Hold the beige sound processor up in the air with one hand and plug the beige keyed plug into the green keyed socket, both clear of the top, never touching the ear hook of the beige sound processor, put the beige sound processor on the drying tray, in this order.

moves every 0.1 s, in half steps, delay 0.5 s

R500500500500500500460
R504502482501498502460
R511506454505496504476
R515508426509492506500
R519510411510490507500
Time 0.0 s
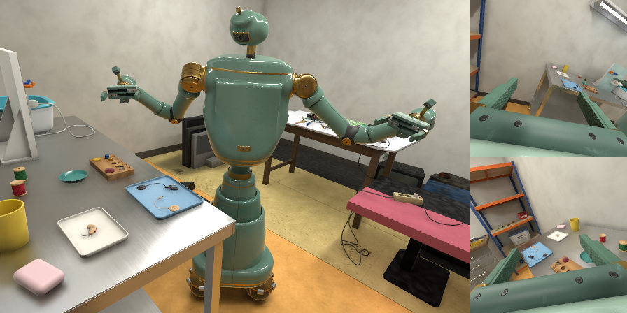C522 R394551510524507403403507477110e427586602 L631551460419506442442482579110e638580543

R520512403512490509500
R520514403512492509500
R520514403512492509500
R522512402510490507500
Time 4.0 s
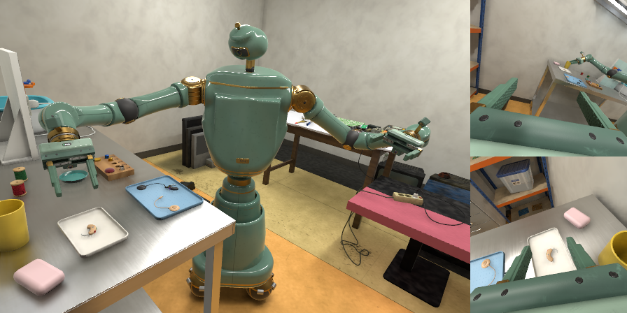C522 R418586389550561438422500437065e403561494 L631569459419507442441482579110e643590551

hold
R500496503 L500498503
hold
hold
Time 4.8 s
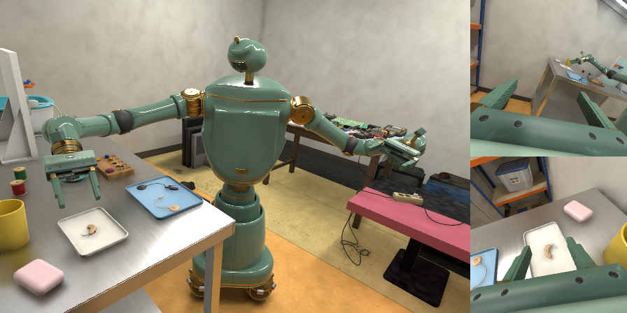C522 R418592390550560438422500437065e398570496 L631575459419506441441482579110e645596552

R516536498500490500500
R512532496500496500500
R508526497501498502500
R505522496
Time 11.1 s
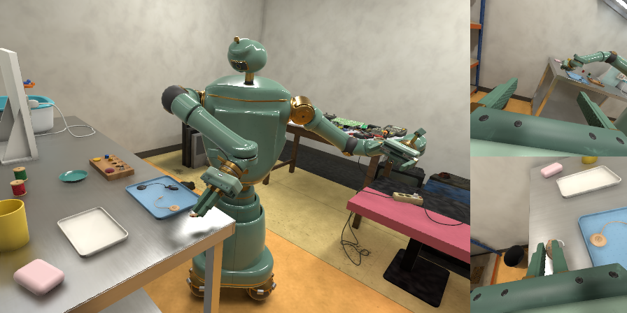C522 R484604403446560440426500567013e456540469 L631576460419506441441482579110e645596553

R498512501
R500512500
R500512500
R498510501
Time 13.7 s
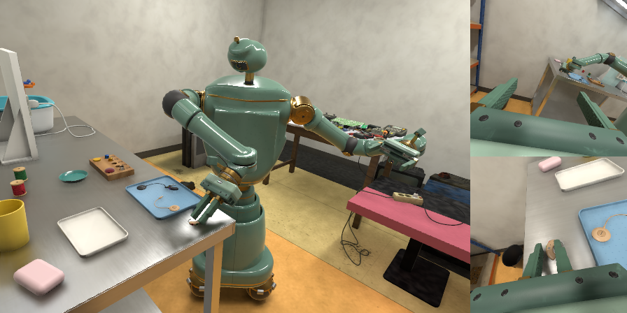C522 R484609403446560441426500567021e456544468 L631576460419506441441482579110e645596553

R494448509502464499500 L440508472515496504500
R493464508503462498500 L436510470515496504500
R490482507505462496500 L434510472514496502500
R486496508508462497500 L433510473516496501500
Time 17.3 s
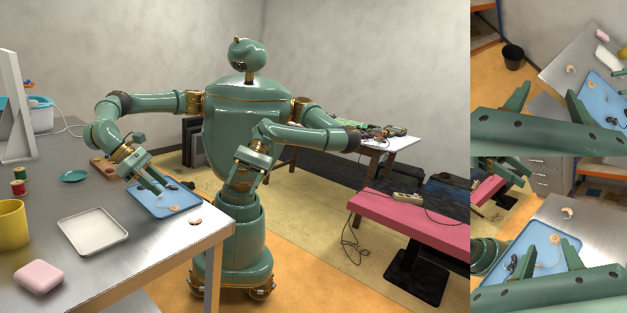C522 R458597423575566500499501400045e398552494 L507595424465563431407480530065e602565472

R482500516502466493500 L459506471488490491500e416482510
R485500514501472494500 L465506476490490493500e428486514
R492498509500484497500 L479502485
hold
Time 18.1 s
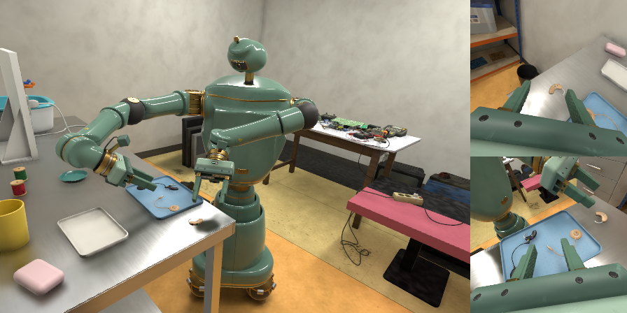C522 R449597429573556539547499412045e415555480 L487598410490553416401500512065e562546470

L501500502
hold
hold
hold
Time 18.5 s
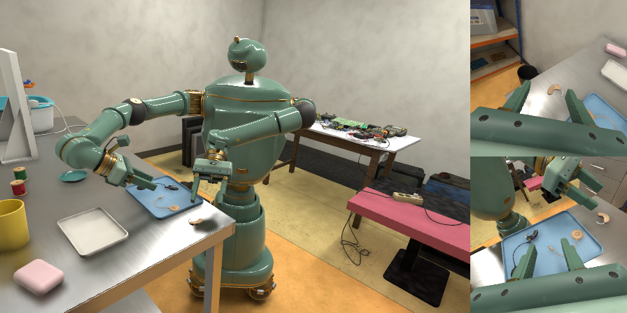C522 R449597429573556540548500412045e417555478 L487598410490553416401500511065e560546470

R506510505500500500478 L495506494500506500460e500498500
R514522509 L489514486500512500460e496498501
R517528510 L487522482500510500461e490502503
R514526509500502500500 L491524484500508500500e490504503
R513526508 L494524489e493510500
R509524506 L497520490e494516499
R508522504 L498520491e493516500
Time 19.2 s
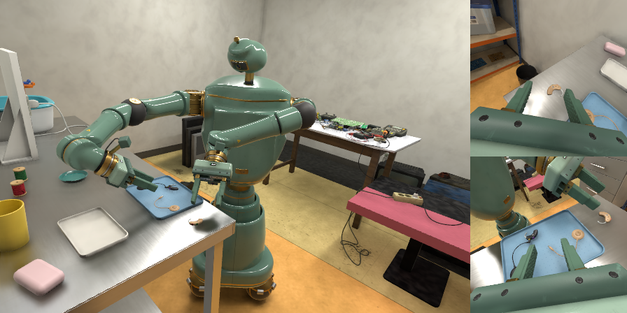C522 R450598429572556540549500413030e416555479 L486599409488553416401500514043e560546470

R505516504 L499516496
R505512504 L499512498
R505512504 L500510497
L500506497
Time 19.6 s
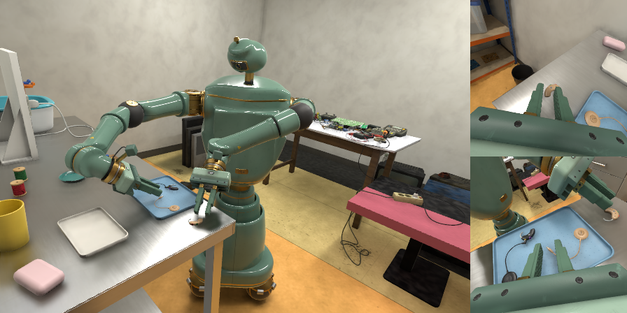C522 R453604431573556540548500412023e414558480 L484605406484553417402501519020e558547471

hold
hold
R497500500500498500500 L500502497
R497498500500496500491 L500500500500500500497
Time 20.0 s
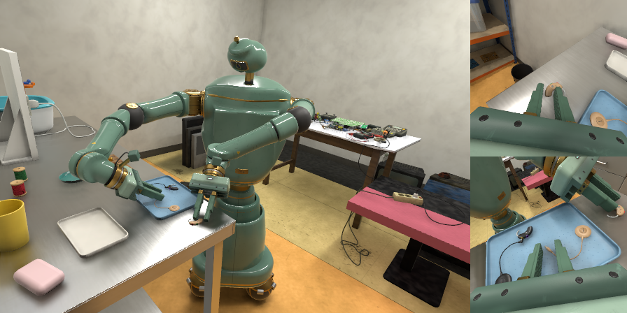C522 R454608432573556540548500412023e413560481 L484608405484553417402500519020e556550471

hold
L502498499
hold
hold
hold
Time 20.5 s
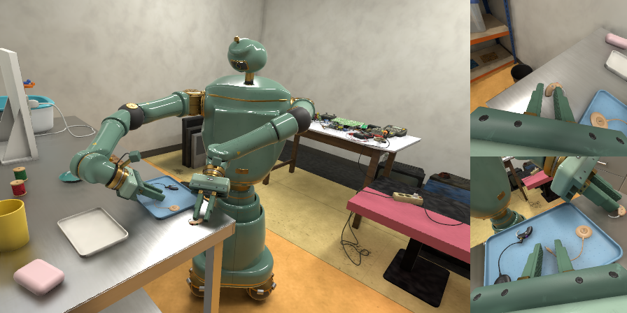C522 R454608432573556540548500412023e414560481 L484608405484553417402500519020e556551471

R500498503500500500495 L501498502500500500496
hold
hold
hold
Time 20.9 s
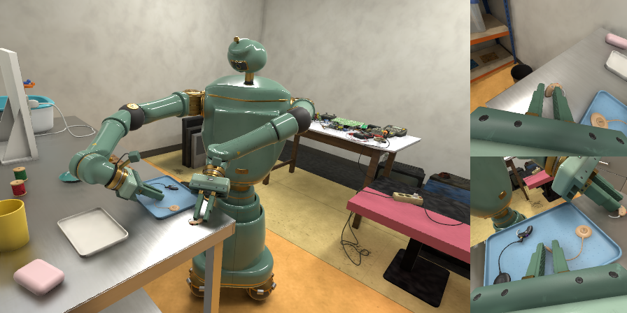C522 R454608432572556541549500413014e414560480 L484608404484553417402500519017e556550471

R501500502500500500492 L498500501500500500487
hold
hold
hold
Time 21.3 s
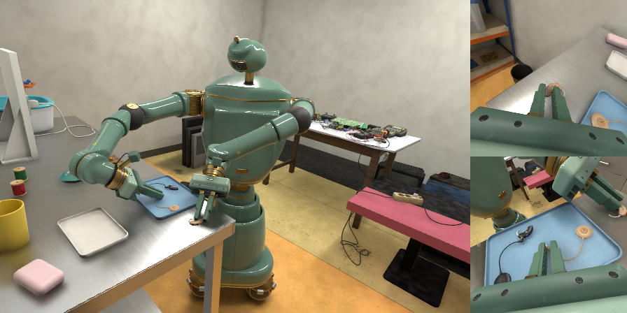C522 R454608432572556541549500413008e414560480 L484608404484553417402500519013e556550471

R500494500 L501492502
R500484500 L501478502
R500474500 L500456503500502500500
R503466498500500503500 L498438507499506498500
R506462495501500504500 L494434512495512494500
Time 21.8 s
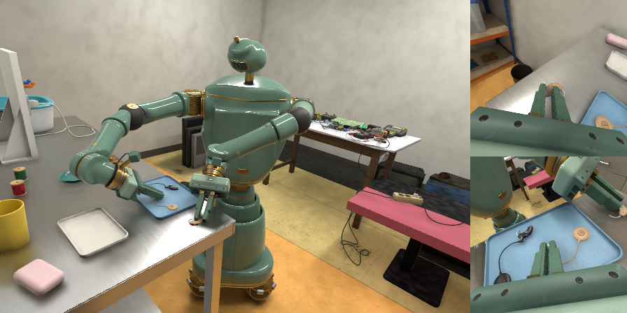C522 R454608432572555541549500413004e414560480 L484608404484553417402500519012e556550471

R511456492502500506500 L490446520490520487500
R512452486502502506500 L487462527488526484500
R516452481502502509500 L487472530488528484500
R517452480503502510500 L487476530488528484500
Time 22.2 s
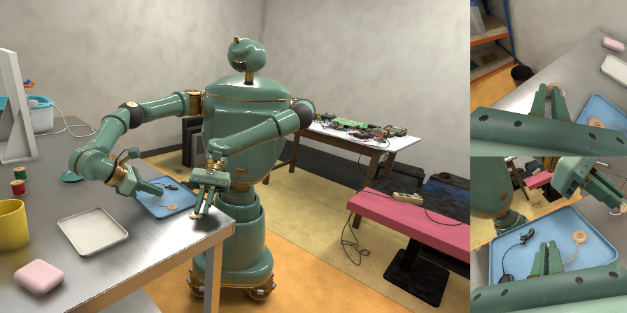C522 R454605432572556541549500413004e414559481 L484602405483553417402501520012e557548471

R520452480504502512500 L486478528488528484500
R518452481502502513500 L486478528487528482500
R515450484502502513500 L487476530487528482500e509470508
R508450491504502515500 L487476532488528484500e509466508
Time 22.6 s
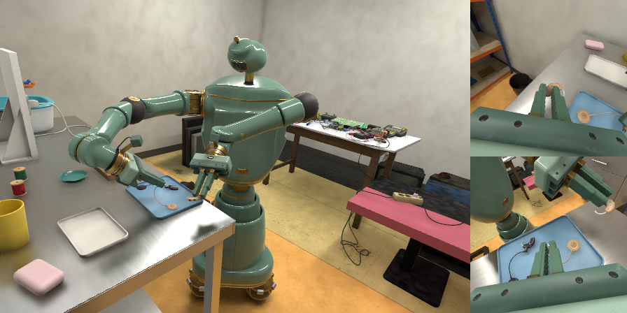C522 R456595429570559541548504413004e416554479 L481592409475549417407512535011e561539471

R496454505506504518500 L487478532488528484500
R486456518505504521500 L485478531488528484500
R479456528505504521500 L485476531488528484500
R477456532505504521500 L485476531488528484500
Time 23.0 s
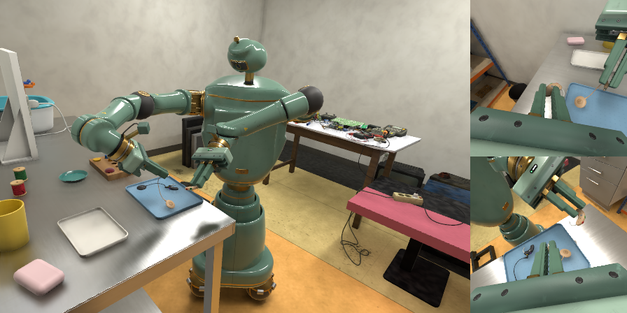C522 R460585424565564541547510412004e425548475 L479587415464545418419527551011e564533472

R477458532505504521500 L487478532488528484500
R481464529504502519500 L487478532488528484500
R490470527505502516500 L487478532488526484500
R500480527504502512500 L487478532488526484500e504470515
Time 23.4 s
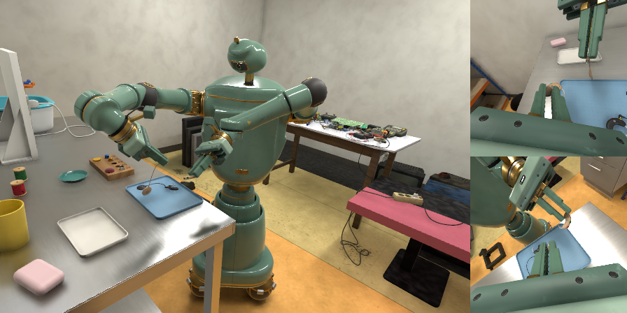C522 R458575426556571542542520411004e428541475 L476583422453543423435541563011e566527474

R507488527503502510500 L488478531488528484500e502470516
R511494522502500506500 L487480532488528484500e503470518
R516502515 L488480531488528484500
R517506510 L488480531488528484500
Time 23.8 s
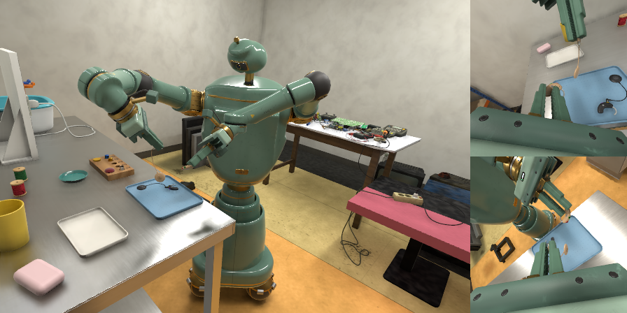C522 R454567432546577543536529411004e422532480 L473578429443543430455555570011e568522476

R516506508 L488480531488526484500e507480512
R514504509 L490482527489522486500e506486508
R512504509 L493486520493518490500e503484510
R508502504 L495490514495512494500e502488509
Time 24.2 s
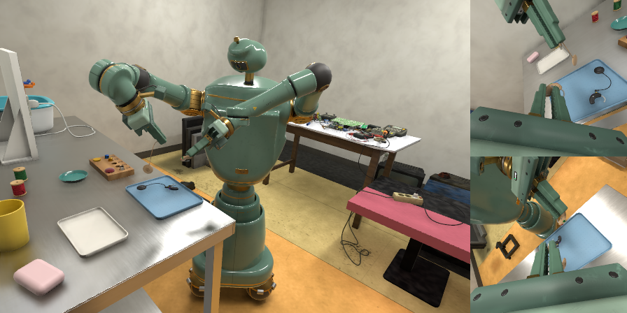C522 R455565437541579545533533411004e419528483 L470574435435544438476566572011e569516480

R504500502 Le499494506
hold
hold
hold
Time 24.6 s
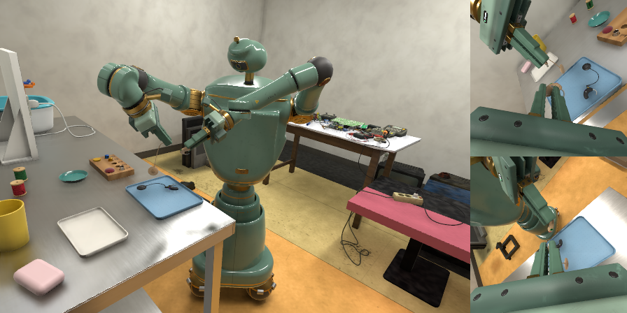C522 R459567438541579545533533412004e417529484 L468570442429547448498573568012e570510483

hold
hold
L498498501
L498498501
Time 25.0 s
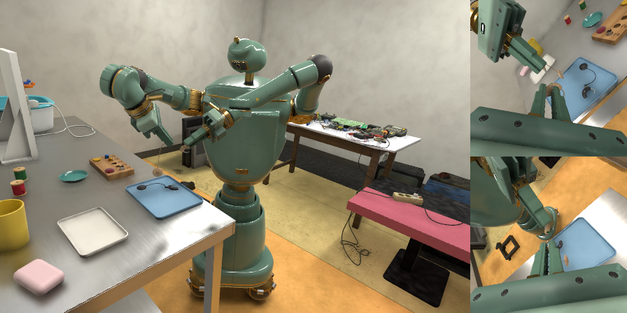C522 R459567439541579545533533412004e417530484 L468569442428547449501574567012e570509484

hold
hold
hold
hold
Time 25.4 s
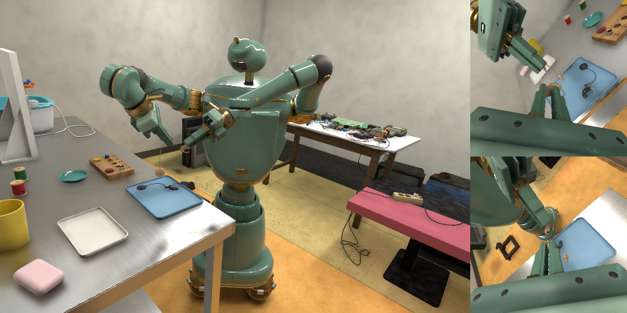C522 R459567439541579545533533412004e417530484 L468569442428547449501574567012e570509484

hold
hold
hold
hold
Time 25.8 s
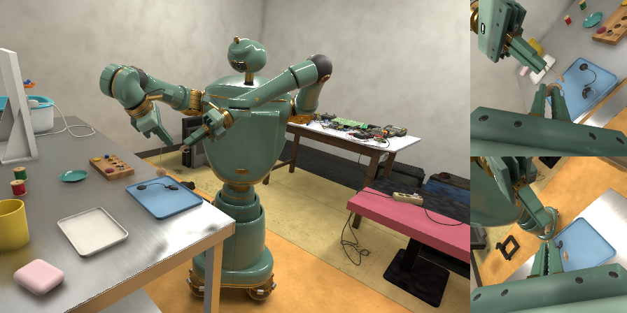C522 R459567439541579545533533412004e417530484 L468569442428547449501574567012e570509484

R505502504497500500500
R512504506493498498500e490496507
R515504506491498494500e484502509
R516504508492498493500e483506510
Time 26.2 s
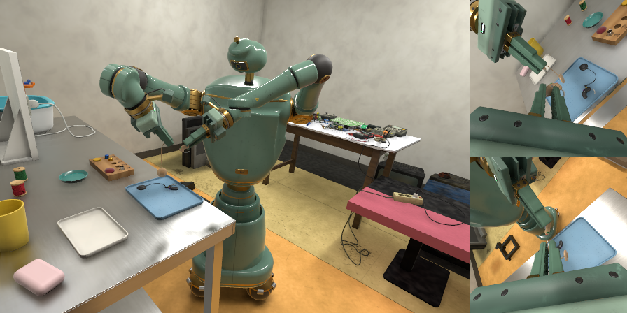C522 R459567439541579545533533412004e417530484 L468569442428547449501574567011e570509484

R516506508494498495500
R515504506
hold
hold
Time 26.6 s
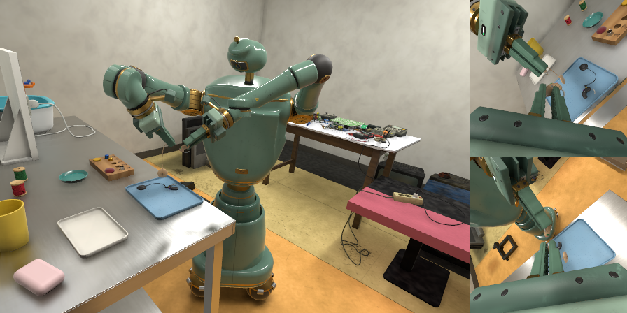C522 R461568439542580543535530411004e416529485 L468569442428547449501574567012e570509484

hold
hold
hold
R501498502
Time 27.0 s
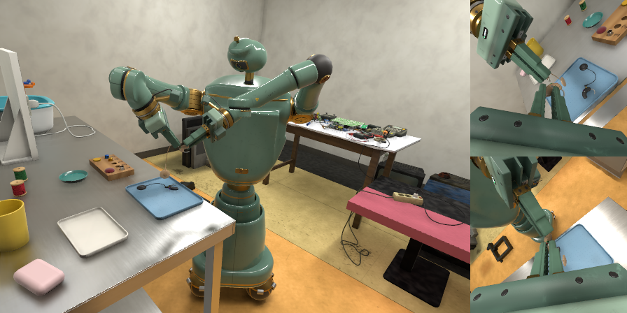C522 R464569441544580540536525410004e413530486 L468569442428547449501574567011e570509484

hold
hold
hold
hold
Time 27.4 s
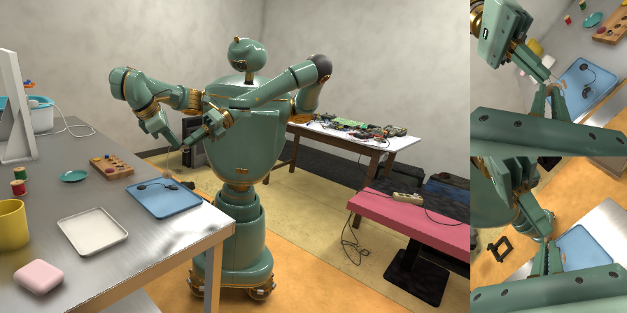C522 R464569441544580540536525410004e413531486 L468569442428547449501574567011e570509484

hold
hold
hold
hold
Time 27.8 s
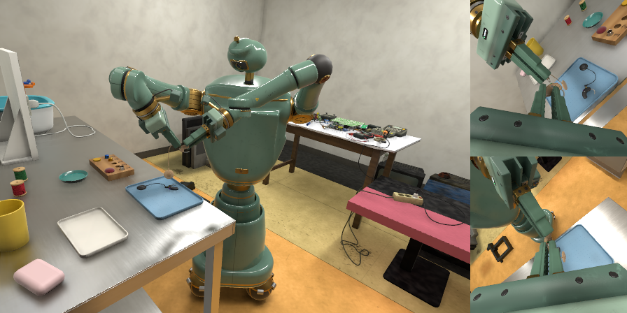C522 R464569441544580540536525410004e413531486 L468569442428547449501574567011e570509484

R502500503499500498500
R506502505498500497500
R508504507
R508502507
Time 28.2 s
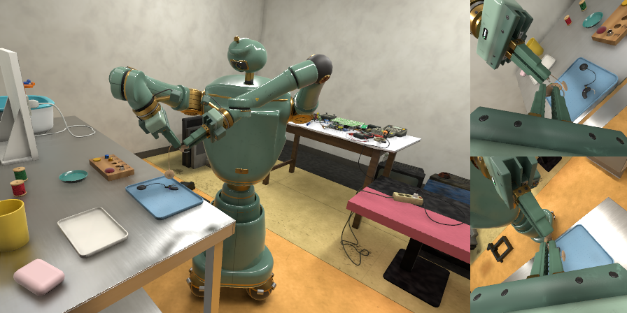C522 R464569441544580540536525410004e413531486 L468569442428547449501574567011e570509484

R509502506
R509502506502500499500
R506500505507502500500
R505500504511504502500
